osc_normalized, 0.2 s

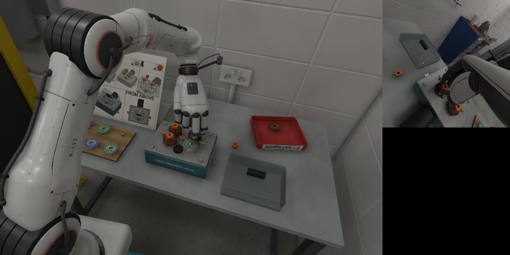R 533 -227 122, 0 1 -100, -94 -33 0, 15, tips 22 46 176, 34 81 178, 8 84 177, -14 59 81, -31 59 74. Base. Camera -70 -295 699, 72 10 -68, 18 -98 4

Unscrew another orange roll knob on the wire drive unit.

[0.000, 0.005, 0.007, 0.004, -0.008, 0.696, 0.99, 0.000, 0.000, 0.000, 0.000, 0.000, 0.000, 0.000, 0.000, 0.000, -0.006, 0.010, -0.005, 0.000, 0.000, 0.000, 0.000, 0.000, 0.000]
